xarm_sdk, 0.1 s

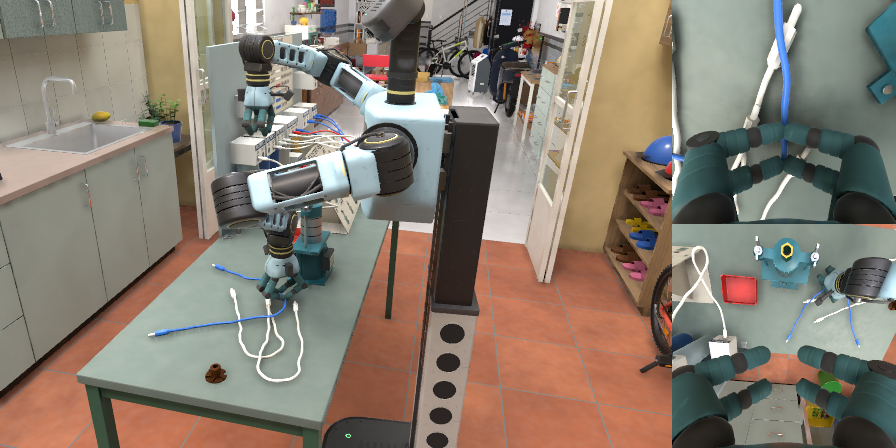R 411 -155 395, 0 0 -100, -1 100 0, 22, tips 19 -19 109, 19 20 109, -19 19 109, -19 -20 109. L 319 17 12, 0 0 -100, -77 -64 0, 0, tips 19 6 108, 19 -7 108, -19 -7 107, -19 6 108. Base. Camera 60 1127 722, 10 -91 -40, -99 -12 3
right.set_servo_cartesian([410.9, -154.8, 395.1, -179.9, -0.2, -179.5])
right.set_gripper_position(170)
right.move_thumb(18.5, -19.0, 109.1)
right.move_index(18.6, 19.6, 109.3)
right.move_middle(-18.6, 19.1, 108.7)
right.move_ring(-18.6, -19.6, 108.7)
left.set_servo_cartesian([318.7, 16.8, 12.1, -179.8, 0.2, -50.4])
left.set_gripper_position(0)
left.move_thumb(18.5, 6.2, 107.7)
left.move_index(18.6, -6.5, 108.0)
left.move_middle(-18.6, -7.5, 106.7)
left.move_ring(-18.6, 6.1, 108.2)
base.move(0.0, 0.0, 0.0)

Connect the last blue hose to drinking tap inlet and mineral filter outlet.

right.set_gripper_position(172)
right.move_thumb(18.5, -19.4, 109.7)
right.move_index(18.6, 19.7, 109.4)
right.move_middle(-18.6, 18.9, 108.6)
right.move_ring(-18.6, -19.7, 108.6)
left.set_servo_cartesian([316.7, 16.0, 10.0, -179.9, 0.2, -50.5])
left.set_gripper_position(26)
left.move_thumb(18.5, 14.3, 107.7)
left.move_index(18.6, -12.5, 107.0)
left.move_middle(-18.6, -13.0, 106.7)
left.move_ring(-18.6, 12.6, 107.2)
base.move(0.1, 0.1, 0.0)
